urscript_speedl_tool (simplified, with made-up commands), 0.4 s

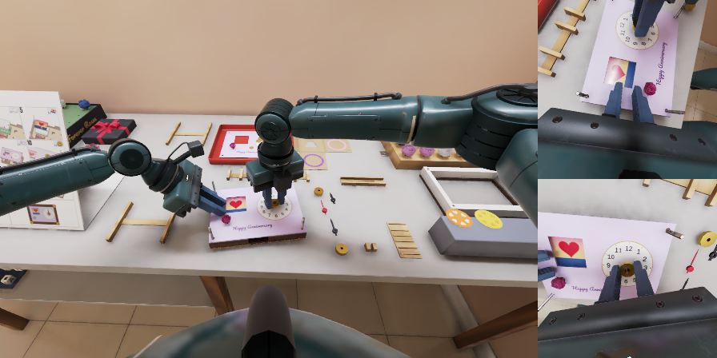R 13 410 353, 0 100 0, 91 0 42, 22. L -113 413 337, 64 77 8, 12 1 -99, 17. Base. Head 0 44. Camera 457, 0 69 72, 100 0 0

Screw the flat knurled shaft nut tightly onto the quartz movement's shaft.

right: speedl(in_tool([0.000, 0.000, 0.002, 0.00, 0.00, 0.64]), a=5)
right: rq_move(254)
left: speedl(in_tool([0.000, 0.000, 0.000, 0.00, 0.00, 0.00]), a=5)
left: rq_move(214)
set_base([0.000, 0.000, 0.000])
set_head([0.00, 0.00])
